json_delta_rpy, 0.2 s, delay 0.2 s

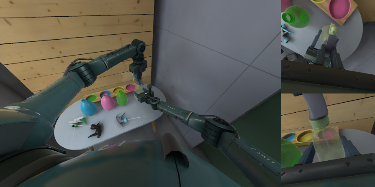R 597 167 76, 66 69 -29, 72 -69 0, 68. L 597 166 190, 0 0 -100, 88 -48 0, 16. Base. Camera 107 21 582, 67 18 -72, 26 -97 0

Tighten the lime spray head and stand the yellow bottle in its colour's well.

{"right": {"position": {"x": -0.5, "y": 0.2, "z": 0.1}, "rotation": {"roll": 0.0, "pitch": 0.0, "yaw": -0.3}, "grip": 0.80}, "left": {"grip": 0.01}}
